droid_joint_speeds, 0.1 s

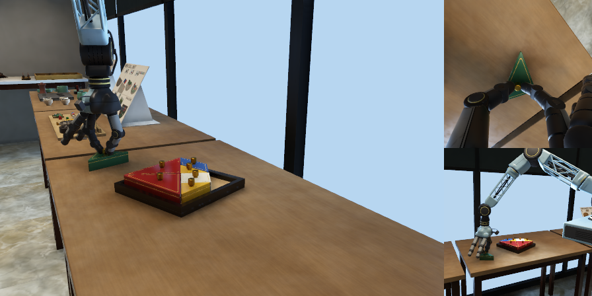R joints -10 56 24 95 -34 37 -56, 684 325 58, 0 0 -100, -34 94 0, 10, tips 0 -18 176, 30 123 158, 0 15 178, -30 123 158. Torso joints 617. Camera 121 -668 346, 71 65 -26, 68 -74 0

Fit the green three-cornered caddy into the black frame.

[0.02, -0.02, 0.00, 0.03, 0.00, -0.01, -0.01, 1.00, 0.000, 0.021, -0.016, 0.000, -0.009, 0.008, 0.000, -0.024, -0.016, 0.000, -0.013, 0.012, 0.000]
